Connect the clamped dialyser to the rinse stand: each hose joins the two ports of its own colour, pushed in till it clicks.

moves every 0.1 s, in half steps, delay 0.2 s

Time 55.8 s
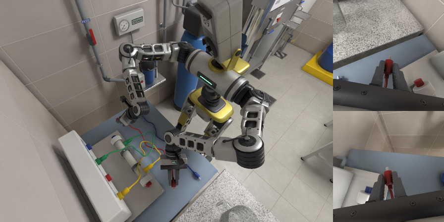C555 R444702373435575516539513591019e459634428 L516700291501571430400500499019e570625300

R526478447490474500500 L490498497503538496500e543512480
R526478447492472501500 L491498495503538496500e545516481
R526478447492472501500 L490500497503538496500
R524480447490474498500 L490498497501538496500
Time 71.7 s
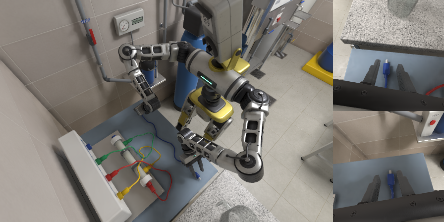C555 R465720408452575545568500573039e457641434 L549720308536575445416500446039e577646295

R500526500e503524496 L500526500
R500518500e503516496 L500518500
R500510500e500506500 L500510500
Re500502500 L500506500
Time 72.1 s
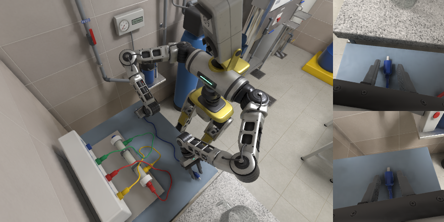C555 R464727408452575545569500573039e457648434 L549727308536575444416500446039e575650296

R500500500
hold
R500500500500500500461 L500500500500498500461
hold
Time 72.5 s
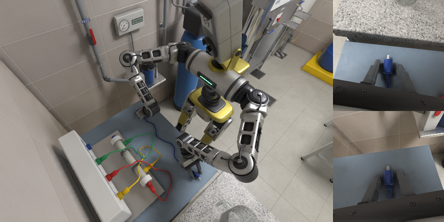C555 R464729408452575545568500573039e457649434 L549729308536575445416500446039e575651296

hold
hold
hold
hold
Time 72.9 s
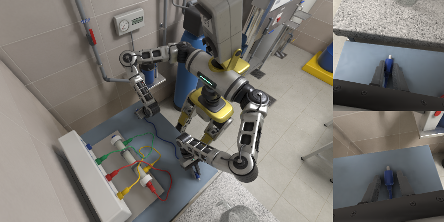C555 R464729408452575545568500573039e457649434 L549729308537575445417500445019e574651296

hold
hold
hold
hold
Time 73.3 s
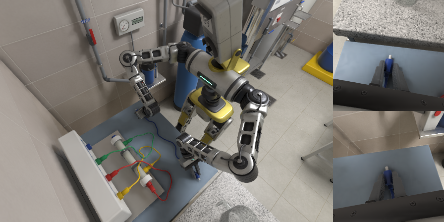C555 R464729408452575545568500573019e457649434 L549729308536575445417500445019e574651296

R500488500 L500490500502502502500
R498470500500496500500 L500478500502504502500
R498446498500490502500 L498460500500506502500
R498430498500486502500 L498444500499508504500
R495426493502482500500 L494436501501510504500
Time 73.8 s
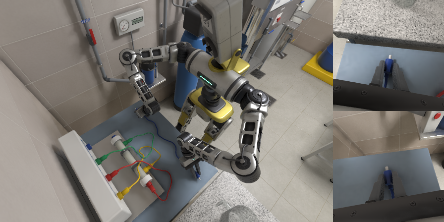C555 R464724408451575544567500574019e457647435 L549726308535576445415500447019e576649295

R491432491502476500500 L490436502501512504500
R486450484502470502500 L476444509499516506500
R483464479500466502500 L465454515499520508500
R481474477500462502500 L452466521500524510500
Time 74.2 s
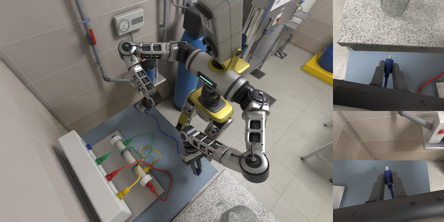C555 R463710406444575536554500584019e456638439 L547713308527577443411497454019e579642294

R479476477500462502500 L446474524502526510500e478478509
R482478475500462502500 L443478528502526510500e472480514
R482478475500462502500e504474527 L441478527502526512500e474482512
R483480477502462500500e504476529 L441478527502526512500
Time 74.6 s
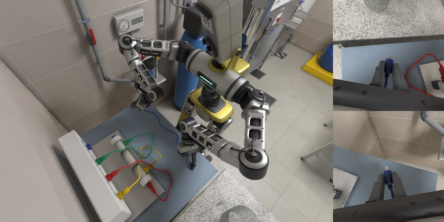C555 R459704401435574519530501595019e456633443 L537705313511579440405490470019e576637295

R483480477502462500500e503480535 L441476527502526512500
R482484475502462500500e502486537 L441478529502526512500
R482490475502462500500 L441478529502526512500
R484494475502462498500e501510545 L443476528500526512500
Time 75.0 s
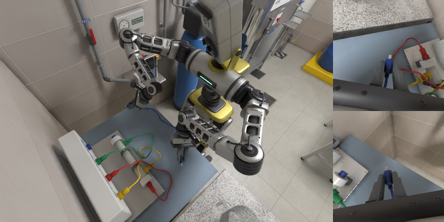C555 R455700396432573501502500600019e457628449 L525701319492580440402482489019e571633298

R483496477504462499500e501518547 L443476528500526512500
R481498479506462499500 L441476527502526510500
R481500477506460499500e504514543 L440478525502526510500
R483498477504460499500e505520547 L436480519502528512500
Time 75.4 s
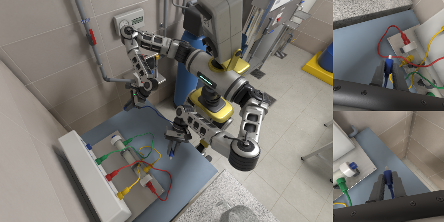C555 R451699391435574484474497596019e458629458 L512696325474579444404474507019e568631300

R483500477504462499500 L433482512500528512500
R483498477504462499500 L430484508500526512500
R483498477507462497500e507508533 L426486505502526512500
R483498479506462499500e506514527 L427486503502526512500
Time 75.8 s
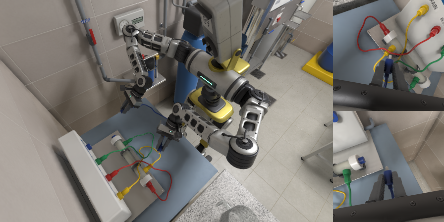C555 R448698387441575471450495587019e459632467 L500692329460577451409467523019e566629301

R485500479506462499500e505510521 L427484503502526512500
R485500481506462499500 L429484503502526512500
R482498483506462501500 L429486503502526510500
R480498485506462503500 L429484503500526510500
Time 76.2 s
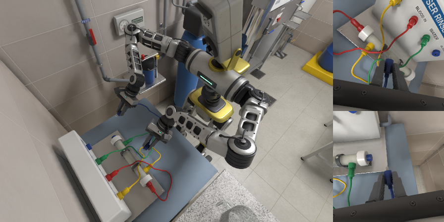C555 R444698381454578458426492567019e460633472 L483688330443573462419458541019e565630302

R478498486508462503500e503506509 L428484505500526512500e489504506
R477498488509462505500 L431486504502526512500e489504506
R477498490509462505500 L433486504502526512500
R477496490507462505500 L445488504502522510500
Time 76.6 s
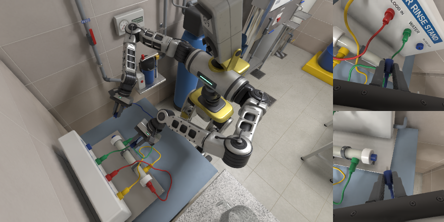C555 R440698379464579451412488546019e461634475 L469686330433569473430453554019e563632303

R479498491507462505500 L457490504501516506500
R479500491507462507500 L473492502501510504500
R477502488507462507500
R477504488505462507500 L498500498
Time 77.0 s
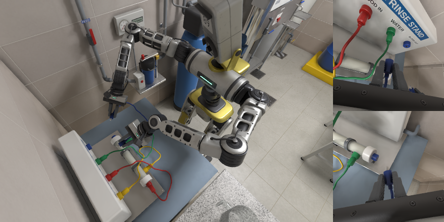C555 R435697376476581447403483517019e461633474 L456683331424564486444448564019e560633304

R478506486501462508500
R478512486498462510500
R478514486497462510500
R478514486497462510500
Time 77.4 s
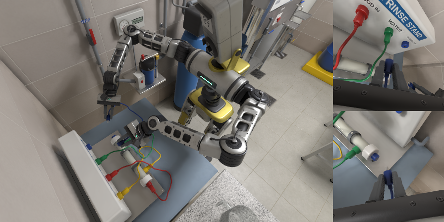C555 R430698374487581444403477489019e459634471 L455683331424563487445447564019e560634304

R480516487495462509500
R484520487492462511500
R489526490488464510500
R495534493485466508500
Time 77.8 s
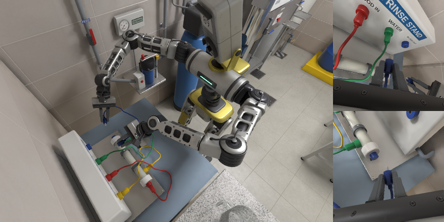C555 R425702371498579439411470465019e458640467 L456683331424563487445447564019e560634304

R501540494483466507500
R507542493483470507500
R514540490485474506500
R519532483489480504500
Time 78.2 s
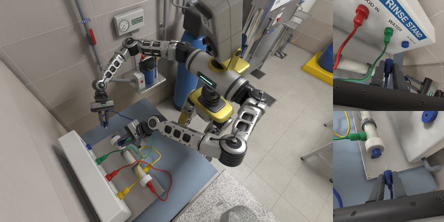C555 R424709369510572431424460448019e457649465 L456683331424563487445447564019e560634304

R522524475493488503500
R520514477498494502500
R517508482
R510502487
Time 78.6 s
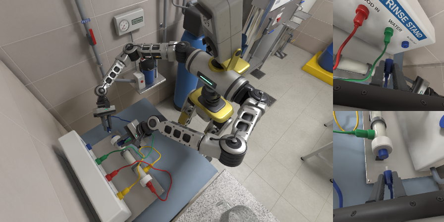C555 R428716365517567428432455442019e457656462 L456683331424563487445447564019e560634304

R505500493
hold
hold
R500500500
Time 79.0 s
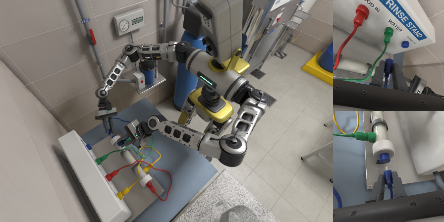C555 R430716363517567428432455442019e457656460 L456683331424563487445447564019e560634304

hold
R502500502
R505500505 L505500505 B502500500
R509500509 L511500510 B506500500
R512500512 L512500512 B509500500
R514502512 L512502512 B510500500
R515500510 L512500512 B509500500
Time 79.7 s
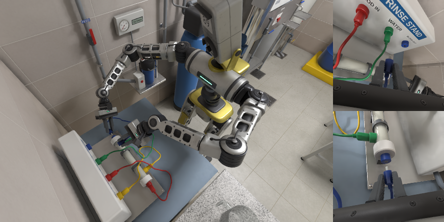C555 R431716363517567428432455442019e457656461 L456682332424563487445447564019e559634304

R509500509 L511500510 B507500500
hold
hold
hold
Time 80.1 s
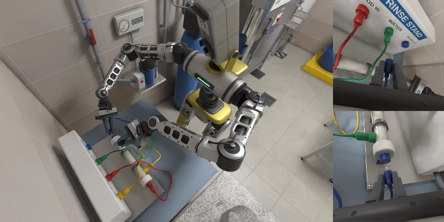C555 R430716363517567428432455442019e454655462 L456683331424563487445447564019e557634300

hold
hold
R503500496
R507500493
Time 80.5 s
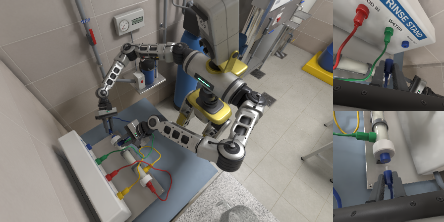C555 R430716363517567428432455442019e454655462 L456683331424563487445447564019e557634300

R512500488
R515500484
R516502476
R519504470
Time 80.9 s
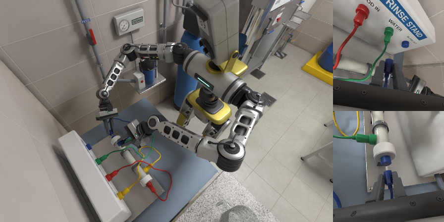C555 R432716361517567428432455442019e454655461 L456683331424563487445447564019e557634300

R524506463
R529508456
R532510450
R535508445 L503502492
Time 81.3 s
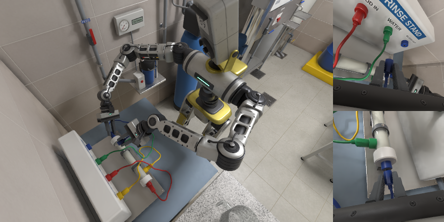C555 R434716359516568428432455442019e454655459 L455682332424563487445447564019e557634301

R537508445
L502502488
R537506445
hold
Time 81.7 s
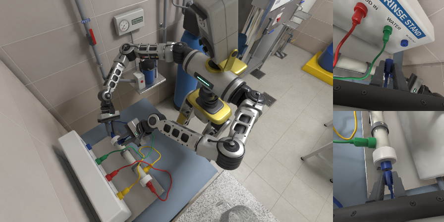C555 R434717358514570430432455442019e453654458 L456682333424563487445447565019e557634300

hold
R540508437 L501504492
R543510432
L499504494
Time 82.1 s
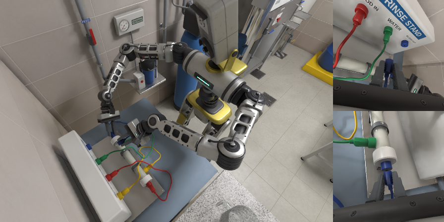C555 R434717358513570430432455442019e453654458 L456682332424563487445447565019e557634300

R501502492502500500500 L500504490
L502504488
hold
R502502488 L497498506
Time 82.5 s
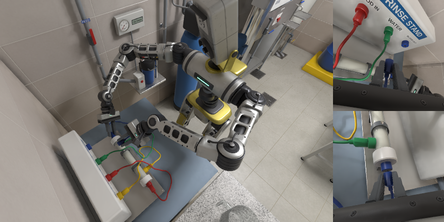C555 R434717358513572432432456441019e453653458 L456683331424564487444447564019e557634300

R500502490 L493502503
hold
R499502492
L500500498
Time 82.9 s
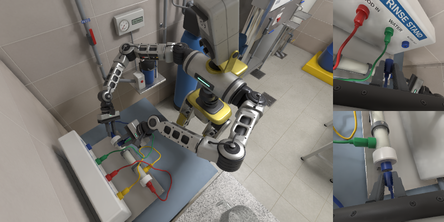C555 R434717358513572431432456441019e453653458 L456683331424563487445447564019e557634300

R499502492
R499502492494500497500
R499502494489496494500 L500500498
R499500494487496494500
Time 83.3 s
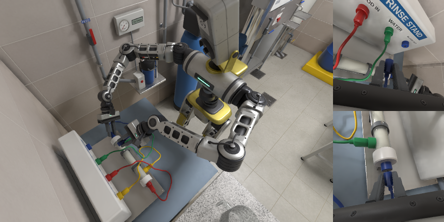C555 R434717358513571431432456441019e453653458 L456683331424563487445447564019e557634300

L500502498
hold
hold
R499500492
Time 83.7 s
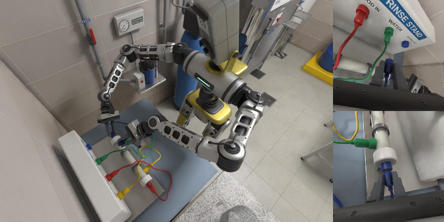C555 R434717358516568428432455442019e454656459 L456683331424563487445447564019e557634300

R504500486 L501500496
R509500481
R516502472
R522502463
R522504461
R522504461
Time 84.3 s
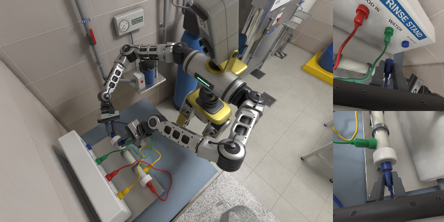C555 R434717358516568428432455442019e454656459 L456683332424563487445447564019e557634300

hold
hold
hold
R522502463498498500500
R519502467502500502500
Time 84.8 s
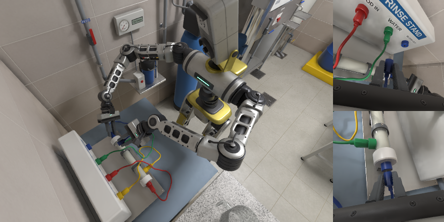C555 R434717358515568428432455443019e454655458 L456682332424563487445447564019e558634300

R517500470503502505500
R516500474503504507500 L501502496
R519500470501502504500
R523500467500502502500 L498502498
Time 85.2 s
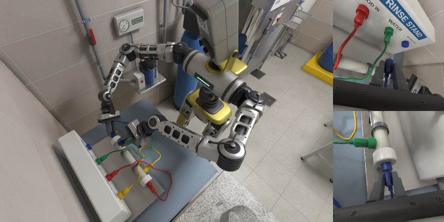C555 R434717358513570430432455442019e453653458 L456683332424563487445447564019e558634300

R528500462
R533500456
R533500456496496497500
R533500454 L505502493
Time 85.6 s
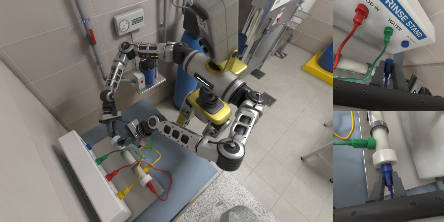C555 R435717357507573432432454443019e453650458 L455683332424564487445447564019e557634300

hold
hold
hold
R516500476
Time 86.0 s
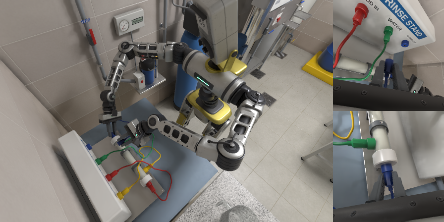C555 R435717357507574433431455443019e453650457 L456683332424564487445447564019e557634300

R499502494 L501500492
R496502497
R496502497 L500498502
R496502497 L497500504
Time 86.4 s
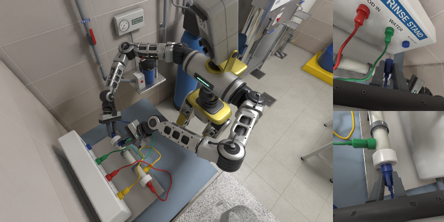C555 R435717357509573432432455442019e453651458 L456683331424564487445447564019e558634300

L497502504
hold
hold
L500500498
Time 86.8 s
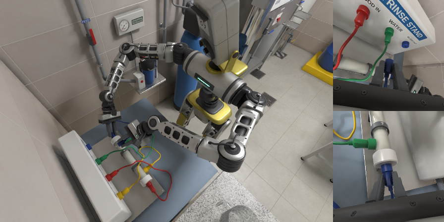C555 R435717357510572431432454442019e453652458 L456683331424563487445447564019e557634300

R496500499500502500514
R496498499
R498494500502502500512e498486498
R497480508506500501500
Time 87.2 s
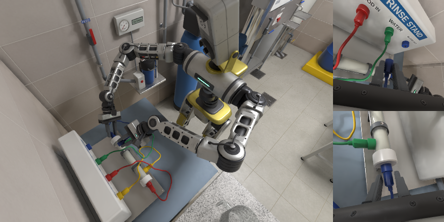C555 R435717357510572431432454442028e453652458 L456683331424563487445447564019e557634300

R495462517508500501500
R492454527510506500500 L500500498
R493454531510512498500 L496502499
R497462530507522495500 L483506507
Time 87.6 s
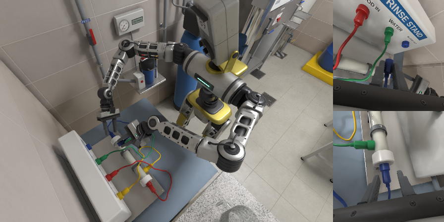C555 R434711359509575434432456441040e453648459 L456683331424563487445447564019e557635300

R500474528505530493500 L467510519
R502480527502534490500 L445514530e448510539
R502482527502536488500 L430518536e438514551
R504484527502536488500 L424522537e436518559
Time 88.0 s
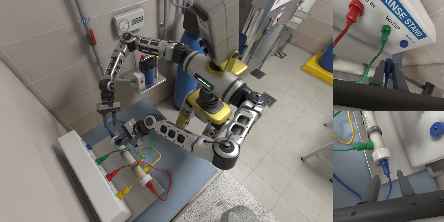C555 R433704366501578437421462452040e454642465 L451684334424564487445447564019e554636302

R504484527502538490500 L426524531e442522560
R504484527502538490500 L435522514
R504484529500538488500 L448520498
R504484527500538488500 L462514486
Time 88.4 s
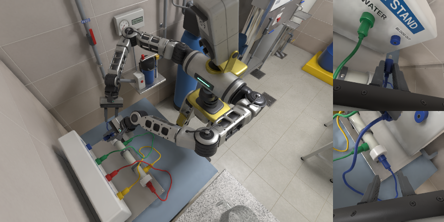C555 R434700372490579439408469476040e457638472 L435689341424564487445447564019e541639314

R504484527502536488500e509488518 L474508484
R504484525502534490500 L486502488
R505486523501530492500 L493500493
R502492516501522494500
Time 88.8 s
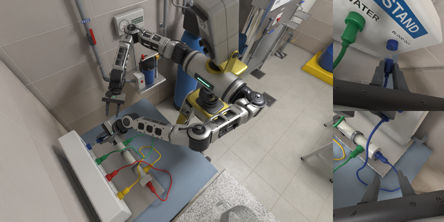C555 R435697377481580443403477501040e459636477 L427692338424564487445447564019e536643321

R500496510501512496500
hold
hold
R500500500500500500500
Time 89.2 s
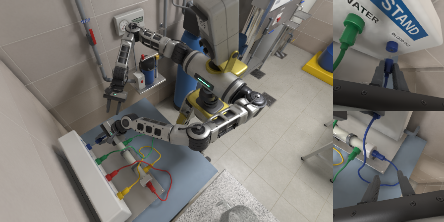C555 R435695380476581447403481514040e460636479 L427692338424564487445447564019e536644321

hold
L498500498
L497500495
L493500495
L487498490
L484498487
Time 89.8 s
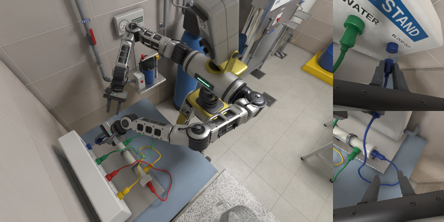C555 R435695381476581447403481514040e460636480 L426692337424564487445447564019e536644322

L482500485
L480500483
L475500478
R496502499 L470500473
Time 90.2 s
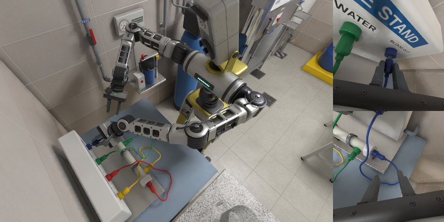C555 R436695381476581447403481514040e460636480 L424691335424564487445447564019e534645324

L468500473497500504500
L468502473
L473502478
hold
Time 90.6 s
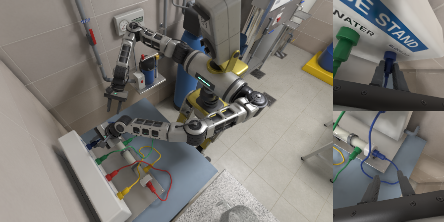C555 R436694381476581447403480514040e460636480 L422691334426566489444448564019e533646327

hold
L487500490
L500500500
L502500502
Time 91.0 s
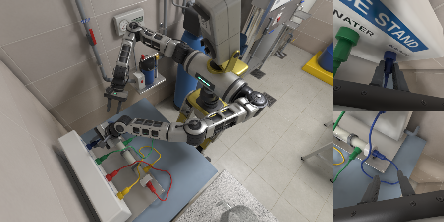C555 R436694381476581447403480514040e460636480 L422691334425566489444448564019e532647328

R502498498 L502500500
hold
hold
R503494496498504500500
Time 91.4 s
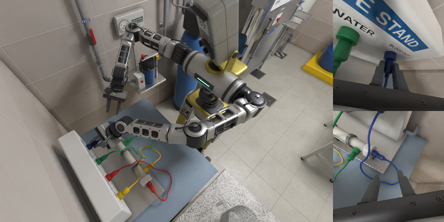C555 R435695380476581447403481514040e460636479 L422691334424564488445447564019e533646325

R507488493496508499506 L502498500498500500514
R514478488492516499500 L502496500
R519468483490520498505 L504490501500500500512
R521464479490524498500 L512478500
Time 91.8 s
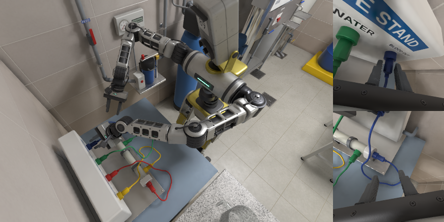C555 R436693379474580446404482519046e460636479 L422691334424564488445447565033e534646325

R522462477488526498506 L522462503
R522462477488526498500 L538452500496498499500
R522462477488526498505 L558452493492498497507e537444455
R522462477488526498500 L578462480487500492500
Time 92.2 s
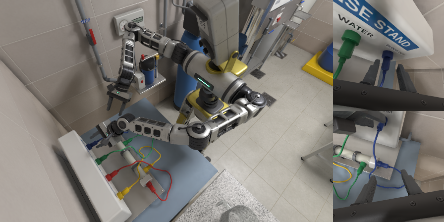C555 R441686375465576445408485537057e459634477 L426685334424564487445447565040e535642322

R522462477488526498505 L592470469483500489506
R524462477488526496500 L601478463481498489500
R523462479488526496505e494472463 L605480459480498487506
R521462479488526498500e494472459 L608482458480498487500
